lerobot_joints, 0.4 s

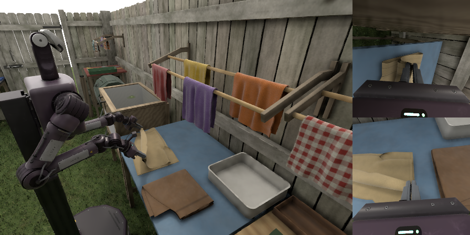R joints -46 3 -11 139 29 -46 -10, 363 -243 128, 68 -15 -72, -21 -98 0, 2. L joints -4 -2 2 96 -13 -43 88, 582 174 61, 75 -16 -65, 63 -14 76, 7. Torso joints 804. Base. Camera -55 -1045 811, 58 69 -44, 76 -65 -1
{"right_j1.pos": -46.0, "right_j2.pos": 3.0, "right_j3.pos": -11.4, "right_j4.pos": 139.0, "right_j5.pos": 29.4, "right_j6.pos": -45.8, "right_j7.pos": -9.9, "right_grip.pos": 2, "left_j1.pos": -4.4, "left_j2.pos": -2.5, "left_j3.pos": 1.9, "left_j4.pos": 96.4, "left_j5.pos": -13.0, "left_j6.pos": -42.6, "left_j7.pos": 87.7, "left_grip.pos": 7, "t1.pos": 804.0, "forward.pos": 0.0, "left.pos": 0.0, "turn_left.pos": 0.0}

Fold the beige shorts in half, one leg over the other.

{"right_j1.pos": -35.3, "right_j2.pos": 2.5, "right_j3.pos": -11.0, "right_j4.pos": 139.8, "right_j5.pos": 34.7, "right_j6.pos": -53.8, "right_j7.pos": -16.6, "right_grip.pos": 0, "left_j1.pos": -2.8, "left_j2.pos": -2.7, "left_j3.pos": 1.6, "left_j4.pos": 96.9, "left_j5.pos": -12.5, "left_j6.pos": -44.6, "left_j7.pos": 87.7, "left_grip.pos": 6, "t1.pos": 804.0, "forward.pos": 0.1, "left.pos": -0.1, "turn_left.pos": 0.0}
